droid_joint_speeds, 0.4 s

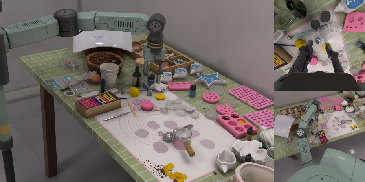R joints 39 96 90 51 85 94 72, 512 -614 77, 0 0 -100, 31 -95 0, 40. Torso joints 589. Camera -992 -775 829, 87 13 -47, 18 -98 6

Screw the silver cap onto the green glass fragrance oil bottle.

[-0.07, -0.13, 0.06, 0.15, 0.06, -0.14, -0.07, 0.74, 0.000]
